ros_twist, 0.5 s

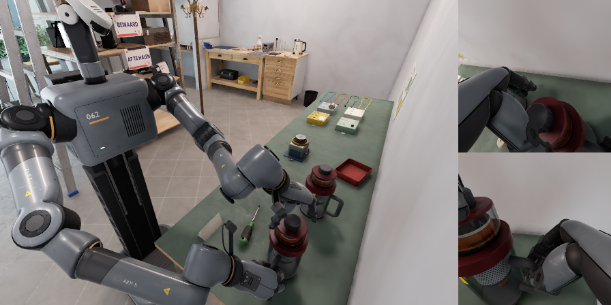R 725 42 107, -2 69 -73, 100 3 0, 9, tips 16 33 123, 25 59 124, 6 60 124, -14 43 56. L 723 130 227, 1 0 -100, -56 -83 0, 96, tips 17 13 122, 29 -104 124, 6 -107 125, -13 -41 67. Camera 821 -255 686, -53 64 -56, 77 64 0

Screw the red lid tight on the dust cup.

right_twist: {linear: {x: 0.000, y: 0.001, z: 0.000}, angular: {x: 0.00, y: 0.00, z: 0.00}}
right_gripper: {position: 0.000}
right_thumb: {thumb_x: 0.000, thumb_y: 0.000, thumb_z: 0.000}
right_index: {index_x: 0.000, index_y: 0.000, index_z: 0.000}
right_middle: {middle_x: 0.000, middle_y: 0.000, middle_z: 0.000}
right_ring: {ring_x: 0.000, ring_y: 0.000, ring_z: 0.000}
left_twist: {linear: {x: -0.001, y: 0.002, z: 0.002}, angular: {x: 0.00, y: 0.00, z: 0.48}}
left_gripper: {position: 0.096}
left_thumb: {thumb_x: 0.000, thumb_y: 0.000, thumb_z: 0.000}
left_index: {index_x: 0.000, index_y: 0.000, index_z: 0.000}
left_middle: {middle_x: 0.000, middle_y: 0.000, middle_z: 0.000}
left_ring: {ring_x: 0.000, ring_y: 0.000, ring_z: 0.000}
